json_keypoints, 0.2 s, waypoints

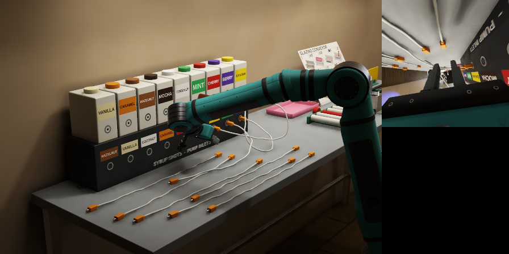R 704 -58 78, -11 -80 -58, 99 -13 0, 25. Camera -175 1549 700, 49 -82 -30, -86 -51 -2
{"arm": {"points": [716.8, 38.3, 147.7, 681.9, -55.3, 77.6, 726.4, -61.2, 77.7]}}

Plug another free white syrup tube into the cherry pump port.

{"arm": {"points": [717.4, 28.1, 130.2, 681.4, -64.9, 59.7, 725.8, -71.3, 59.8]}}
